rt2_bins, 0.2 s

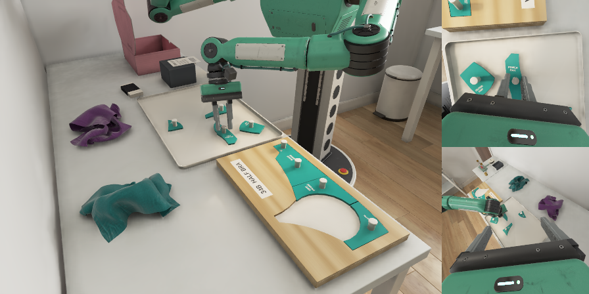R 502 -208 382, 60 49 -64, 59 -81 -7, 110. L 628 75 33, 23 29 -93, 79 -61 0, 24. Base. Camera 1219 616 501, -60 -57 -56, -67 74 -3

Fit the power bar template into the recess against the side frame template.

0 128 128 128 128 128 128 0 128 128 125 128 129 128 202 128 128 128
